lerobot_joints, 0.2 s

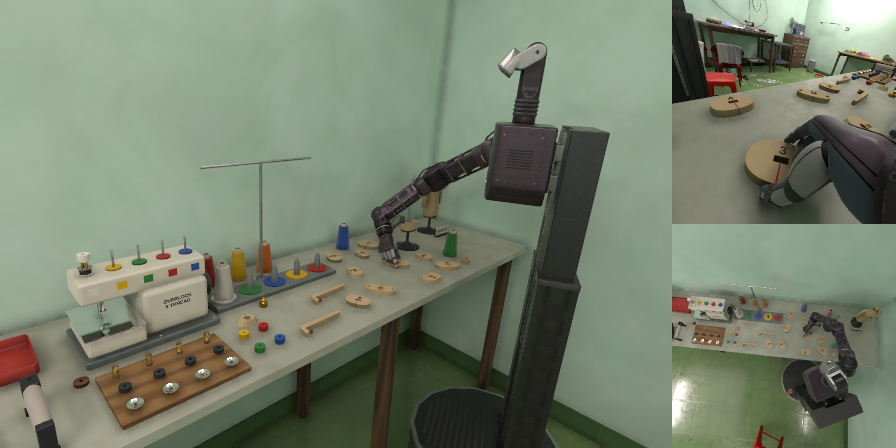R joints 57 25 -103 44 -45 73 95, 399 -124 13, -51 -2 -86, -7 100 2, 40, tips 13 7 105, 13 82 106, 5 37 62, -8 34 55, -18 33 50. Torso joints 760. Base. Camera 91 1348 625, 34 -89 -30, -93 -37 5
{"j1.pos": 57.0, "j2.pos": 25.3, "j3.pos": -102.8, "j4.pos": 43.9, "j5.pos": -44.8, "j6.pos": 72.9, "j7.pos": 94.7, "grip.pos": 49, "thumb_x.pos": 13.2, "thumb_y.pos": 7.3, "thumb_z.pos": 104.8, "index_x.pos": 12.9, "index_y.pos": 82.4, "index_z.pos": 105.9, "middle_x.pos": 5.2, "middle_y.pos": 36.8, "middle_z.pos": 61.9, "ring_x.pos": -8.4, "ring_y.pos": 34.0, "ring_z.pos": 55.3, "little_x.pos": -18.0, "little_y.pos": 32.8, "little_z.pos": 49.9, "t1.pos": 759.8, "forward.pos": 0.0, "left.pos": 0.0, "turn_left.pos": 0.0}

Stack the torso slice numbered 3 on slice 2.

{"j1.pos": 57.1, "j2.pos": 25.3, "j3.pos": -102.8, "j4.pos": 44.0, "j5.pos": -44.8, "j6.pos": 72.9, "j7.pos": 94.7, "grip.pos": 25, "thumb_x.pos": 13.2, "thumb_y.pos": 20.2, "thumb_z.pos": 103.8, "index_x.pos": 12.9, "index_y.pos": 69.2, "index_z.pos": 108.0, "middle_x.pos": 5.2, "middle_y.pos": 36.8, "middle_z.pos": 58.9, "ring_x.pos": -8.4, "ring_y.pos": 34.0, "ring_z.pos": 53.3, "little_x.pos": -17.5, "little_y.pos": 32.8, "little_z.pos": 48.5, "t1.pos": 759.8, "forward.pos": 0.0, "left.pos": 0.0, "turn_left.pos": 0.0}
